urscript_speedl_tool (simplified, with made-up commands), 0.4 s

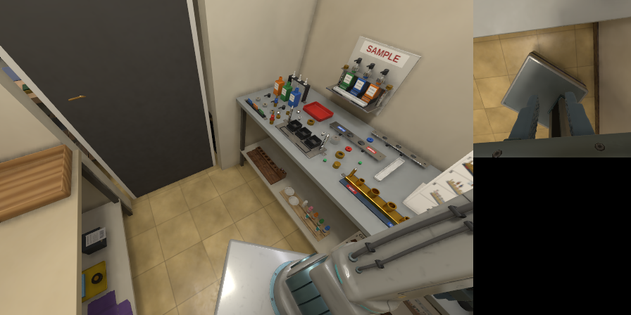R 520 589 48, -1 100 0, 45 0 -89, 31. Base. Head 11 50. Camera 735, 0 77 64, 100 0 0

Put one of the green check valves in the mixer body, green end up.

speedl(in_tool([-0.001, 0.002, 0.000, 0.00, 0.00, 0.00]), a=5)
rq_move(183)
set_base([-0.008, 0.000, 0.138])
set_head([0.00, 0.00])
